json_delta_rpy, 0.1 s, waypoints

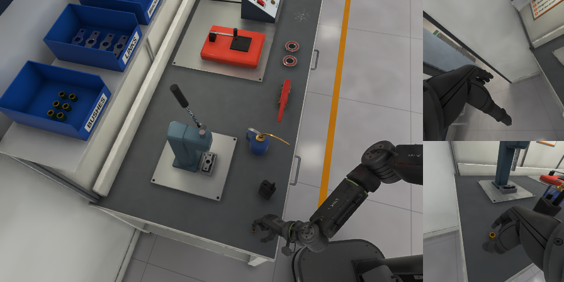R 458 -223 51, 49 24 -84, 44 -90 0, 22, tips 12 15 105, 13 64 105, 5 37 62, -8 34 56, -18 33 50. L 498 -20 582, 0 0 -100, -100 0 0, 81, tips 13 10 103, 18 -89 104, 3 -89 105, -11 -90 102, -24 -88 86. Camera 566 -98 1058, 2 -44 -90, -99 8 -6

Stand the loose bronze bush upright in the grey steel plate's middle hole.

{"right": {"position": {"x": -1.3, "y": 0.2, "z": -3.2}, "rotation": {"roll": -0.1, "pitch": 0.2, "yaw": -0.6}, "thumb": {"thumb_x": -0.1, "thumb_y": -0.1, "thumb_z": 0.0}, "index": {"index_x": 0.0, "index_y": 0.1, "index_z": 0.0}, "middle": {"middle_x": 0.7, "middle_y": 0.0, "middle_z": 0.2}, "ring": {"ring_x": 0.7, "ring_y": 0.1, "ring_z": -0.1}, "little": {"little_x": -0.1, "little_y": -0.1, "little_z": -0.4}}, "left": {"position": {"x": 0.3, "y": -0.8, "z": -0.4}, "rotation": {"roll": 0.0, "pitch": -0.1, "yaw": 0.0}}}
